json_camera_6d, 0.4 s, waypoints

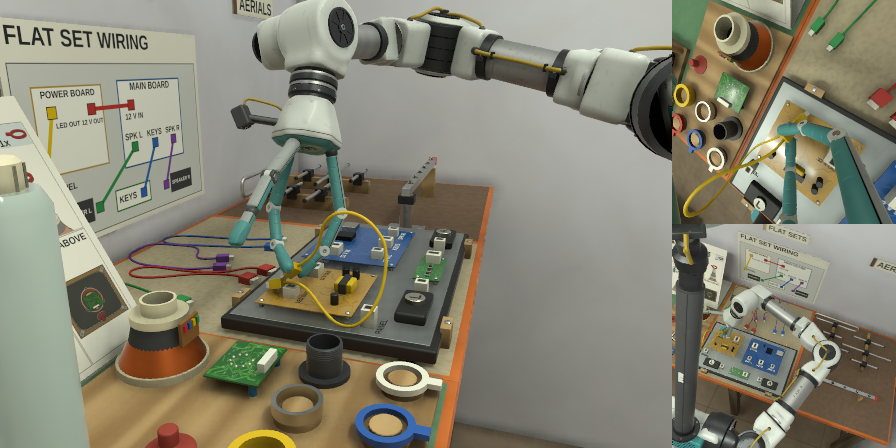R -54 50 640, -12 99 -8, 32 11 94, 93, tips 0 -138 177, 2 -5 196, -6 15 201. Base. Camera 1042, 1 -96 -29
{"arm": {"position": [-0.054, 0.050, 0.640], "rotation": [-0.940, -0.085, 0.329, 0.319, 0.109, 0.941], "gripper": 0.093, "thumb": [0.000, -0.138, 0.177], "index": [0.002, -0.005, 0.196], "middle": [-0.006, 0.015, 0.201]}, "base": [0.000, 0.000, 0.000]}

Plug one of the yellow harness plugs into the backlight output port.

{"arm": {"position": [-0.054, 0.050, 0.640], "rotation": [-0.940, -0.085, 0.329, 0.319, 0.109, 0.941], "gripper": 0.091, "thumb": [0.000, -0.138, 0.177], "index": [-0.008, 0.002, 0.195], "middle": [0.008, 0.003, 0.195]}, "base": [0.000, 0.000, 0.000]}
